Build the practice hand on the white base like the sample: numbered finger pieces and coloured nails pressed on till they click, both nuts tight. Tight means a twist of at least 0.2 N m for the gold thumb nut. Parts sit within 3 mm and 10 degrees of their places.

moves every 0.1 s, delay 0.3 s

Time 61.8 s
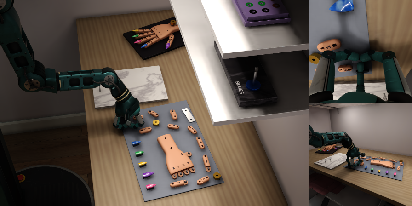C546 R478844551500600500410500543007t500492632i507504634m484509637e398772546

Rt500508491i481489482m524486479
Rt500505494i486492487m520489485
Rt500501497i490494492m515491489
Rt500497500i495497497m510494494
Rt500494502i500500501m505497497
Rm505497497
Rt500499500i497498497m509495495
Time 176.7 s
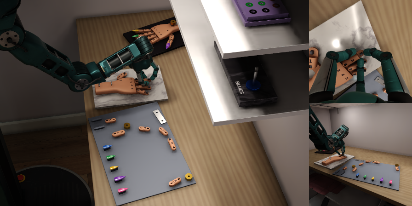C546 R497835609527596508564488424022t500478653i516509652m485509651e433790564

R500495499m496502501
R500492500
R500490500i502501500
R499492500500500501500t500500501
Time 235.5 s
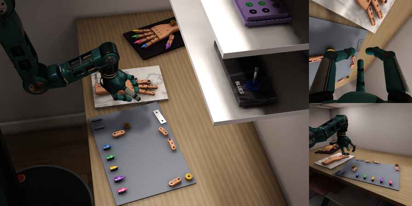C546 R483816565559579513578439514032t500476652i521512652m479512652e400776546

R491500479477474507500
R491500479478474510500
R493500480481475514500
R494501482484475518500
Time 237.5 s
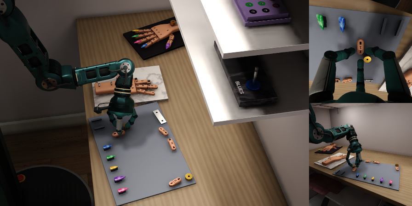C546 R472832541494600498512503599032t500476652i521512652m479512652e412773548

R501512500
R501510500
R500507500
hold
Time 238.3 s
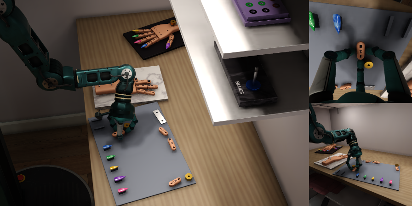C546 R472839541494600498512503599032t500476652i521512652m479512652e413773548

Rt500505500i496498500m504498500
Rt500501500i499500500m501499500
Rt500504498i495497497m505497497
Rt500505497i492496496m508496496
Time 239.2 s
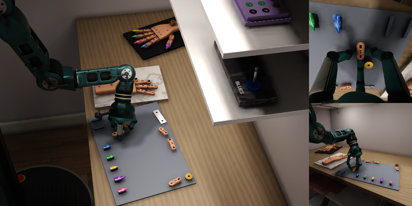C546 R472839541494600498512503599023t500481652i517510652m483510652e413773548

R500484500t500506498
R500489500m507496497
hold
hold
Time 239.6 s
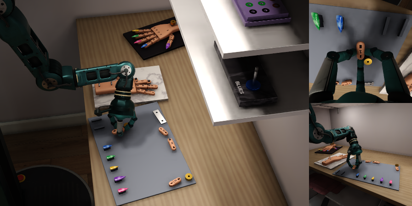C546 R472834541494600498512503599022t500481652i517510652m483510652e412773548

hold
R500488501
R500474504499500498500
R500462512500498490500
R498458521501496482500
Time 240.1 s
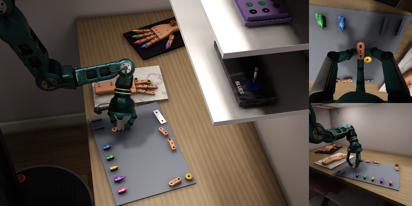C546 R472833541494600498512503599022t500481652i517510652m484510652e412773548

R497466536502494481500
R499478548503491484500
R501490555504490490500
R502498558504490495500
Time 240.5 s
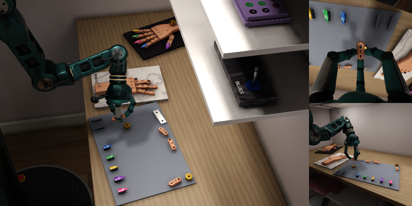C546 R472816548512599498508501600022t500481652i517510652m484510652e404775549

R503501559503489498500
R502500558503489499500
R501500558502489501500
R502500558501489503500
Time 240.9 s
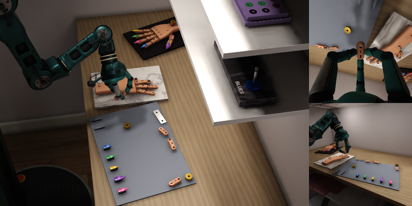C546 R473812572525597505493497600022t500481652i517510652m484509652e404774555

R503500558499490505500
R503499558497490507500
R503499551494491510500
R503500544491492512500
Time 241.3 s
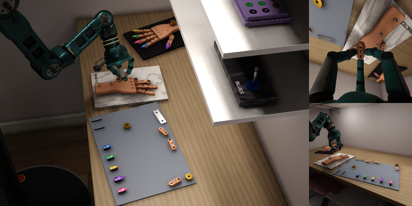C546 R474812597522597510477495597022t500481652i517510652m484509652e412770567

R502500538491493511500
R501499530492495509500
R501500524494496507500
R500500516496497505500
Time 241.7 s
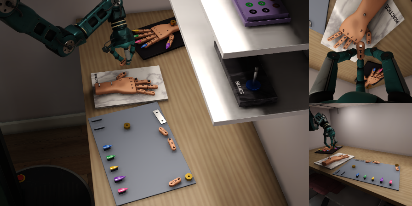C546 R475812619506600501465501594022t500481652i517510652m484509652e424755587

hold
hold
hold
hold
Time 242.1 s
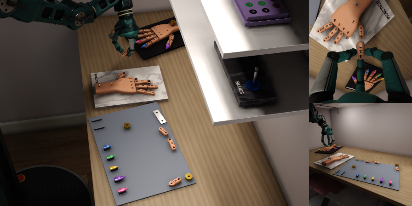C546 R475812628496600493460505591022t500481652i517510652m484509652e430742597

hold
R500501500
R500505500e501503501
R500512500e501511501
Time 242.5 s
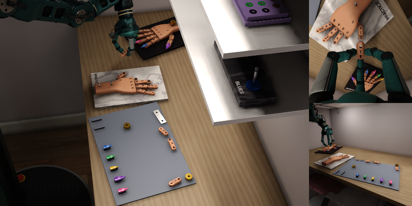C546 R475812628496600493460505592022t500481652i517510652m484509652e430743597

R500520500e501517501
R500526500t500506497i493495497e501518502
R501523500e501518501
R501520500e501519501
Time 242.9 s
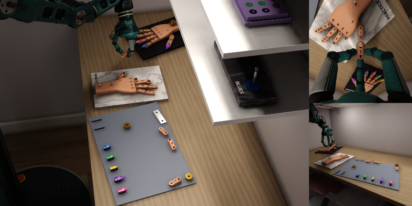C546 R475816628496600493460505592022t500481652i517510652m484509652e430747597

R500519500i493495496e500519500
R500517500i493495497e500519500
R500517500i493495497e500520500
R500517500i494495497e500521500
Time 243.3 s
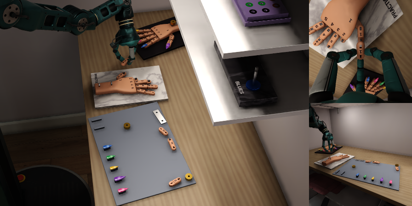C546 R476826628496600493460505592022t500481652i517510652m484509652e430755598

R500514500i493495496e499522499
Ri493495496e499514499
Ri494495497
Ri494495497
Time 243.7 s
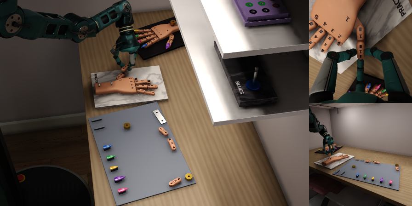C546 R475834628496600493460505592022t500481652i517510652m484509652e430764597

Ri494495497
Ri494495497
Ri494495497
R500500500500499499500i494495497
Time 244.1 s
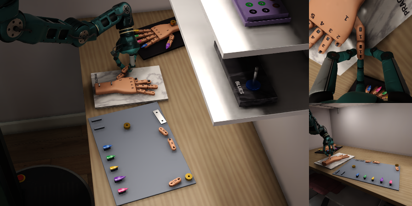C546 R475834628497600493460505592022t500481652i517510652m484509652e430765597

R499500500501499499500i494495497
R499501500i494495497
R500502500i494495497
R500502501i494495497
R500503501i494494497
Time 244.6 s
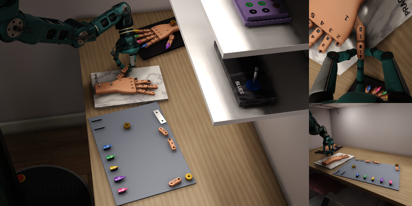C546 R475834628497600494459504591022t500481652i517510652m484509652e429766596

R500503500i494494497
Ri494494497m506497497
Ri494494497
R500501500i494494497
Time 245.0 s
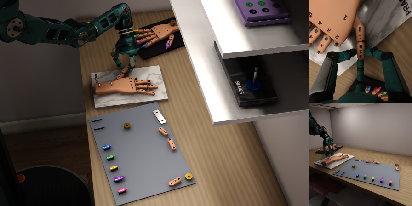C546 R475836628497600494459504591022t500481652i517510652m484509652e429766597

Ri494494497
Ri494494497
Ri494494497
Ri494494497
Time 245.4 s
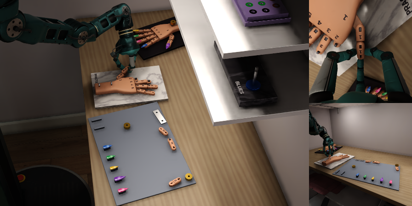C546 R475836628497600494459504591022t500481652i517510652m484509652e430766597

Rt500504498i495496498m505498498
Rt500501499i498499499m502499499
Rt500499500i501500500m499500500
Rt500499500i501501500m499501500
Rt500498500i502501500m498501500
Rt500498500m498501500
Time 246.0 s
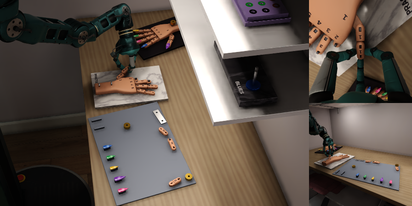C546 R475836628497600494459504591024t500480652i518510652m483510652e430766597

hold
Rt500499500
R500499500t500499500i501501500m499501500
R500494500
R500489500t500499500m499501500
R500487499
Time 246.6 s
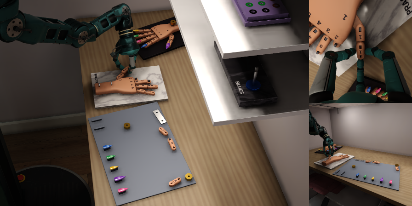C546 R475836628497600494459504591028t500478652i519511652m481511652e429766597

R499487499500500499500
R499492498501500498500
R498498497502500498500t500501501i499499501m502499501
R498500496504500497500t500504500i497498500m504498500
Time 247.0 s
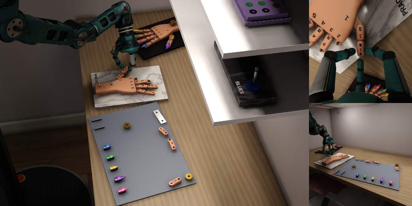C546 R475831628498600494459504591031t500477652i520512652m480512652e428768596

R497500496505500496500t500504500
R496500495506500495500t500505500i496497500m505497500
R496500495506500495500t500504500i496498500m504497500
R496501494506500495500t500504500i496498500m504498500
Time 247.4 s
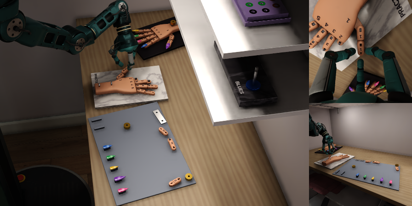C546 R475830627502600499459502591026t500479652i519511652m482511653e425774591

R496500494505500495500t500504500i496498500m505497500
R496500494504500496500t500504500i496498500m505497500
R496500494503500498500t500504500i496498500m505497500
R498501496502500499500t500504500i496498500m505497500
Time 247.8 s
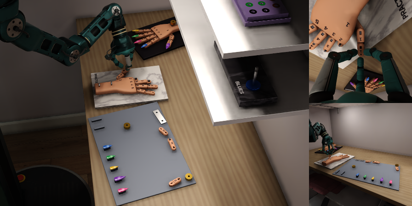C546 R473830625510599507459497591016t500484652i515508652m486508653e419782584

Rt500504500i496498500m505497500
R500500500t500504500i496497500m505497499
Rt500504500i496497500m504498499
Rt500505500i495497500
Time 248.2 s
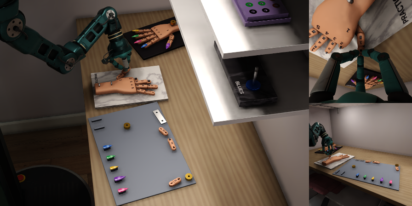C546 R472830623513598512459495591005t500489652i510506653m492505653e417784581

R500501500t500502499i497498498m504498498
R500503501t500504497i494497496m507496496
R500505501t500505497i494496496
R499506501t500505498
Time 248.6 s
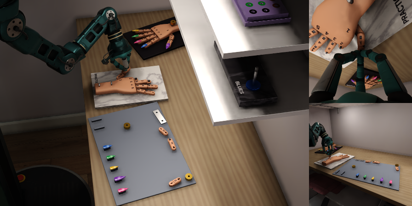C546 R472830623513598511459495591000t500492653i508504654m493504654e417784581

R499504500
hold
hold
R499504500500502500500
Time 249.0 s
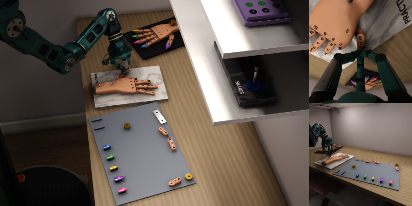C546 R472832623513598511459495591000t500492652i507504653m494504653e417784581

R499507500500505500500
R499509499500505501500
R498511499
R498513499
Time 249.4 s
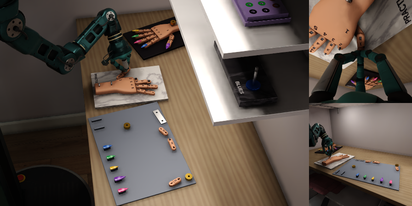C546 R472832623514598511461495592000t500492653i507504652m494504653e417784582

R498515499
R498514499
R498516499
R498517499m508495497
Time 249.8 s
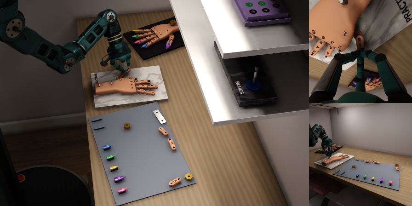C546 R472833623515598511464495593000t500493652i507504652m494504653e417784581

hold
hold
R501501502
R500498500i495497498m507496496
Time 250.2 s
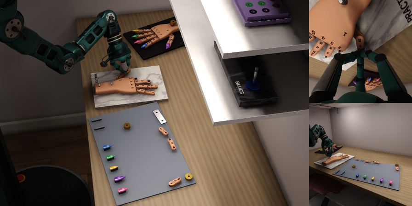C546 R472833623515598512465494593000t500493652i507504652m494504654e417784581

R502490497502500498500t500499499i500500498m502499497
R503481489504499495500t500489500i509505500m491505499
R511481473499497498500t500483500i515509500m484509499
R521488459493495503500t500484501m484509500
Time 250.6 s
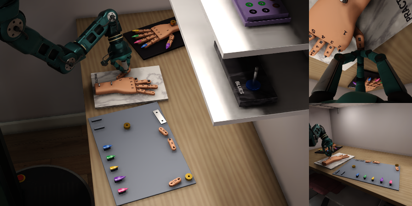C546 R472832623515598512464494593000t500492653i507504653m494504654e417785581

R528495453491495506500t500491500
R529499451491494506500m495503500
R528501450492494505500i502501500
R527500449493494504500
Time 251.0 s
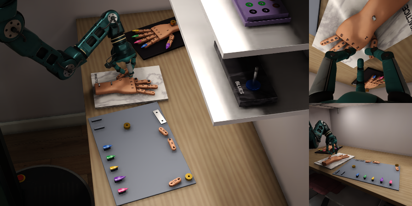C546 R478826610514599508459498591031t500475653i520512653m480511653e418786576

R526499449494494503500
R527500450494494502500
R527501450494494503500
R527500450494494503500
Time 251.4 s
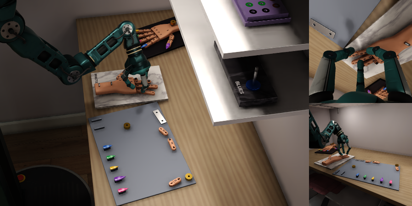C546 R490826587505600498451504587036t500474653i523513653m477513653e424786569

R527500450494494503500
R527500450494494503500
R527500450494494503500
R527500450495494503500
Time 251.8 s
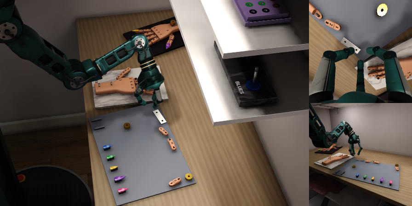C546 R503826562500599489442509581036t500474653i523513653m477513653e432785560

R527501451495494503500
R525503454495494503500
R519506464496496503500
R513508475497497502500
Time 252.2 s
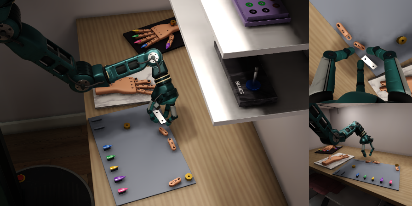C546 R514826539495598481434511574036t500474653i523513653m477513653e441780552

R507509488
R502508497
hold
hold
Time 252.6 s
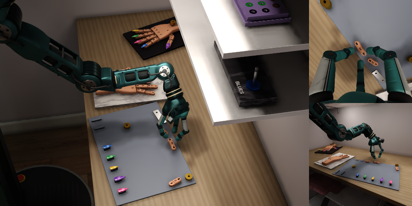C546 R520830527493597477430511571036t500474653i523513653m477513653e446775548

hold
R500504500
R500507500
R500508500
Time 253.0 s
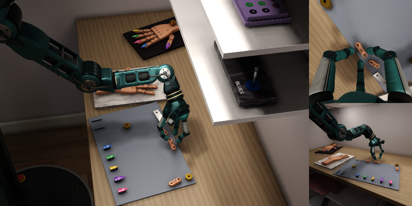C546 R520831527493597477430512571036t500474653i523513653m477513653e446776548

R501507500
R500508500
R500508500
R500508501
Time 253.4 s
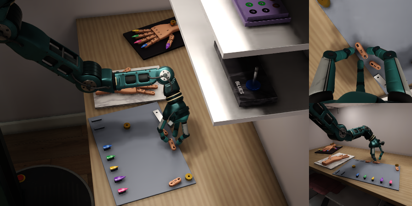C546 R520834527493597477430512571036t500474653i523513653m477513653e446775548

R500507500
R497504499
R494501498
R493500498
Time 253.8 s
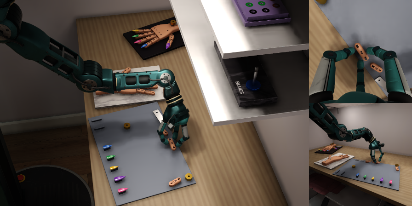C546 R520837528493597477430512571036t500474653i523513653m477513653e447775548

R493500498
R493500498
R493500497
R493500497
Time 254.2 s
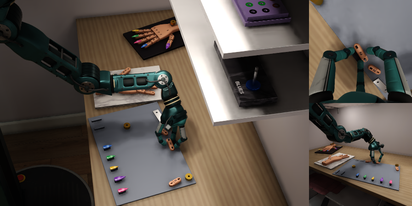C546 R518838527493597477430512571036t500474653i523513653m477513653e444778548

R493499498
R496493499
R499488500
R501485501
